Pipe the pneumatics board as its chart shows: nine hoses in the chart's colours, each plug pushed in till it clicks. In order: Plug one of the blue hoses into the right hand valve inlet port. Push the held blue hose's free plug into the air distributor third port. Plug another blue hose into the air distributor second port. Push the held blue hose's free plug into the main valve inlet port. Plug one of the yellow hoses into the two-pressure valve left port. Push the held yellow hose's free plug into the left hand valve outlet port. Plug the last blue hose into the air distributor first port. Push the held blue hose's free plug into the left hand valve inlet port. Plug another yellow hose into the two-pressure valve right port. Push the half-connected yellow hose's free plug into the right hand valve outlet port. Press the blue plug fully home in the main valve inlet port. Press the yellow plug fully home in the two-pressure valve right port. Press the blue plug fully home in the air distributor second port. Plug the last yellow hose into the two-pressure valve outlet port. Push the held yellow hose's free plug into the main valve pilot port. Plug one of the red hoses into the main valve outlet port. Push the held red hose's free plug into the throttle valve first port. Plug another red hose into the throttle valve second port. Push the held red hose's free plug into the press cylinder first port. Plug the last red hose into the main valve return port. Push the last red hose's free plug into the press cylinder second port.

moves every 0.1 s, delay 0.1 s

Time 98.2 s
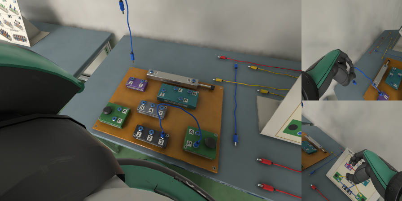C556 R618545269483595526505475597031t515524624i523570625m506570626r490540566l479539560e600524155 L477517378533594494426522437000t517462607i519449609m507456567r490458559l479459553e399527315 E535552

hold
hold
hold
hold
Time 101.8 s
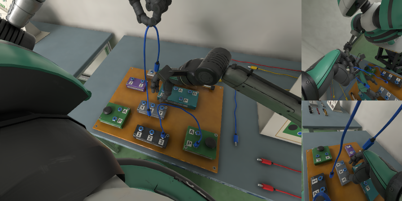C556 R499594320471595487460500591031t515524624i523570625m506570626r490540566l479539560e590559251 L498535321522594473440535572000t517462607i519449609m507456566r490458559l479459553e410539324 E535552

Lm500500501r500500501
hold
hold
L499500500
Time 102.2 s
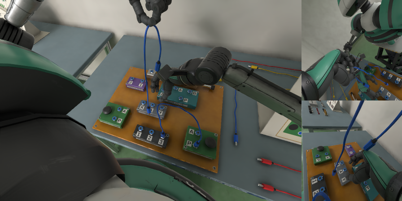C556 R499593320471595487460500591031t515524624i523570625m506570626r490540566l479539560e590559250 L498535321522594473440535572000t518462607i520449608m507456567r490458559l479459553e410539324 E535552

L499499500
L499499499
hold
hold
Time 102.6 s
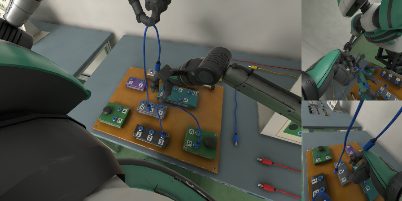C556 R499593320471595487460500591031t515524624i523570625m506570626r490540566l479539560e590559250 L498535321522594473440535572000t518462607i520449608m507456567r490458560l479459554e409539324 E535552

hold
hold
hold
hold
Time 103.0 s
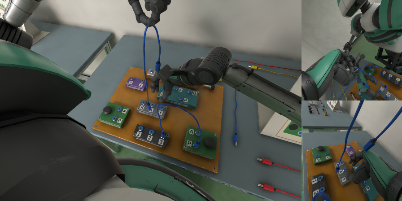C556 R499593320471595487460500591031t515524624i523570625m506570626r490540566l479539560e590559250 L498535320522594473440535572000t518462607i520449608m507456567r490458560l479459554e409539324 E535552

hold
hold
hold
hold
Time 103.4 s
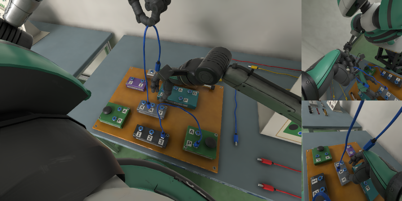C556 R499593320471595487460500591031t515524624i523570625m506570626r490540566l479539560e590559250 L498535320522594473440535572000t518462607i520449608m507456567r490458560l479459554e409539324 E535552

hold
hold
hold
hold
